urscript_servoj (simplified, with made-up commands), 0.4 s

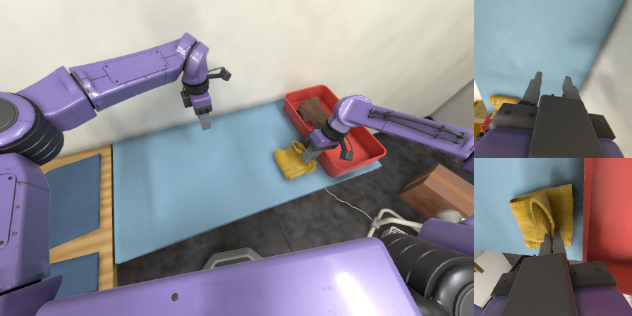R joints 118 80 47 116 -52 -81 42, 417 -308 824, -5 30 -95, 17 -94 -30, 7. L joints 105 12 74 72 78 100 -54, 560 19 922, 0 0 -100, 98 18 0, 44. Torso joints 679. Base. Head -10 58. Camera 118 -12 1380, 52 -9 -85, -17 -99 0
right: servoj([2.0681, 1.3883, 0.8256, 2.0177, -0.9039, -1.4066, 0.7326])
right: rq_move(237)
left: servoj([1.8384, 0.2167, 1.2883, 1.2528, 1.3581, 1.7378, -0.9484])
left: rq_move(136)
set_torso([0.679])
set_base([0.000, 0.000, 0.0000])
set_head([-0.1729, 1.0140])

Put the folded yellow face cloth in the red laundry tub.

right: servoj([2.1363, 1.4210, 0.8475, 2.0220, -0.8310, -1.5202, 0.7715])
right: rq_move(158)
set_base([0.000, 0.000, -0.0002])
